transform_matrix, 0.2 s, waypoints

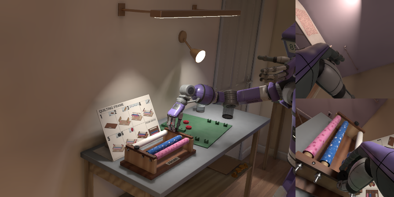R 609 -214 120, 0 -1 -100, 75 66 0, 21, tips 15 29 125, 24 65 126, 6 65 126, -10 40 66. L 407 301 590, 96 -27 0, -26 -93 28, 96, tips 15 12 123, 21 -106 124, 4 -106 125, -13 -107 122. Base. Camera 917 1402 805, -9 -95 -30, -100 8 4
right matrix: -0.661 0.750 -0.002 0.609 0.750 0.661 -0.005 -0.214 -0.003 -0.005 -1.000 0.120; gripper: 0.021; thumb: 0.015 0.029 0.125; index: 0.024 0.065 0.126; middle: 0.006 0.065 0.126; ring: -0.010 0.040 0.066
left matrix: 0.079 -0.257 0.963 0.407 0.264 -0.926 -0.269 0.301 0.961 0.275 -0.005 0.590; gripper: 0.096; thumb: 0.015 0.012 0.123; index: 0.021 -0.106 0.124; middle: 0.004 -0.106 0.125; ring: -0.013 -0.107 0.122
base: 0.000 0.000 0.000

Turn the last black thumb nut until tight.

right matrix: -0.242 0.970 0.000 0.609 0.970 0.242 -0.001 -0.213 -0.001 0.000 -1.000 0.120; gripper: 0.019; thumb: 0.015 0.030 0.124; index: 0.024 0.063 0.125; middle: 0.006 0.063 0.125
left matrix: 0.079 -0.257 0.963 0.407 0.264 -0.926 -0.269 0.301 0.961 0.276 -0.005 0.590
